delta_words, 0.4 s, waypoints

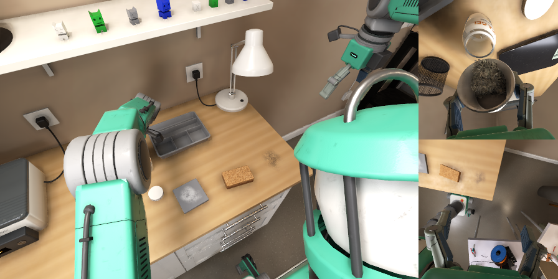R 355 371 463, 0 100 0, 89 0 45, 116. L -296 628 433, -49 86 -15, 30 1 -95, 76. Base. Camera 1655, 0 79 62, 100 0 0

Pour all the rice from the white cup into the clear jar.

R right 0 L right 2 up 1 away 1 tipnear 1 tipleft 2 close 16 B500499500
